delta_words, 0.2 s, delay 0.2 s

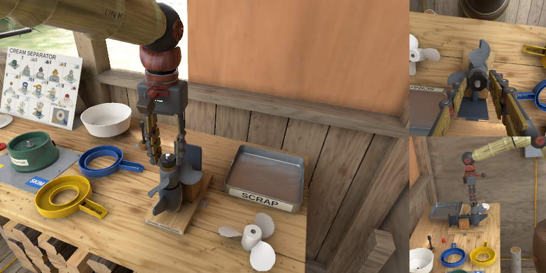R -78 365 472, 0 100 0, -98 0 20, 45. Camera 579, 1 55 83, 100 -3 0

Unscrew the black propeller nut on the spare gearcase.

R right 0 cw 51
